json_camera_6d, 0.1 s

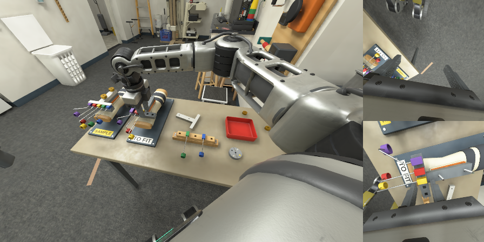R -157 -42 513, 2 61 79, 21 -77 60, 34. L -345 86 178, 0 68 73, -86 37 -35, 110. Base. Head -31 47. Camera 1284, 0 -68 -73
{"right": {"position": [-0.157, -0.042, 0.513], "rotation": [-0.978, -0.153, 0.141, 0.207, -0.775, 0.597], "gripper": 0.034}, "left": {"position": [-0.345, 0.086, 0.178], "rotation": [0.510, 0.631, -0.584, -0.860, 0.374, -0.347], "gripper": 0.110}, "base": [0.000, 0.000, 0.000], "head": [-0.534, 0.824]}

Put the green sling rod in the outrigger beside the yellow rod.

{"right": {"position": [-0.156, -0.049, 0.503], "rotation": [-0.978, -0.153, 0.141, 0.207, -0.775, 0.597], "gripper": 0.034}, "left": {"position": [-0.345, 0.086, 0.178], "rotation": [0.510, 0.631, -0.584, -0.860, 0.374, -0.347], "gripper": 0.110}, "base": [0.000, 0.000, 0.000], "head": [-0.534, 0.824]}
